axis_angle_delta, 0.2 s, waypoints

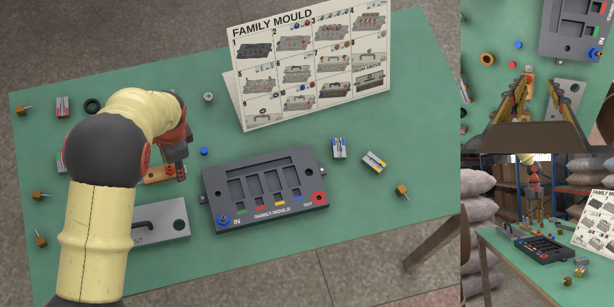R 434 -359 100, -1 0 -100, -98 18 1, 46. Base. Camera -99 -149 1433, 33 -23 -91, -56 -83 1

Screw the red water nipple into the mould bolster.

position: 2.4 0.5 -0.3; rotation: 0.01 -0.04 1.00 16.0
base: 0.0 0.0 0.0
